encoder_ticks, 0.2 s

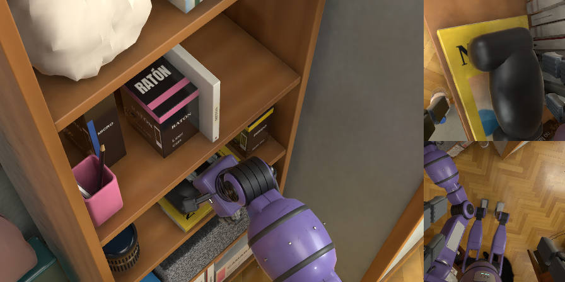R joints 154 55 -76 104 -51 99 -92, 420 33 594, 0 0 -100, 0 -100 0, 128. L joints 56 0 49 86 156 73 101, 625 435 11, 34 34 -88, 62 62 48, 128. Torso joints 376. Camera 30 404 1267, 49 1 -87, 3 -100 0
3802,2674,1186,3237,1469,3178,998,128,2683,2051,2602,3031,3828,2875,3199,128,376

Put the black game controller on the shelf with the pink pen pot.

3802,2675,1187,3237,1469,3179,998,128,2661,2014,2593,3078,3819,2878,3196,128,376
